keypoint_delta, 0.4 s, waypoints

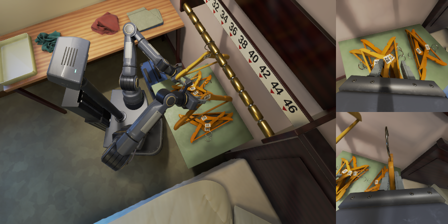R 140 738 308, 78 59 19, 50 -42 -76, 14. L 90 1053 594, 73 66 -19, -15 -11 -98, 50. Base. Camera 1966, -4 95 32, 100 4 0

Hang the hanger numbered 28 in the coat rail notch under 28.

R533419486513462530495490544 L444542524517490514517475515 B500500500
